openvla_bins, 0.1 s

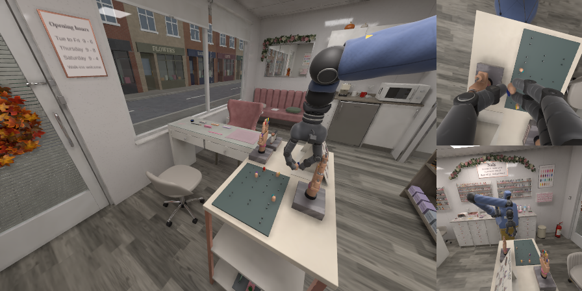R 318 74 579, 0 88 47, -91 -20 37, 9, tips 0 -16 177, 15 15 178, -15 15 178. Camera 1412, 0 -88 -47

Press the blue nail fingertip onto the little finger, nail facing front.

139 118 127 128 141 135 0 128 128 128 128 128 128 128 128 128
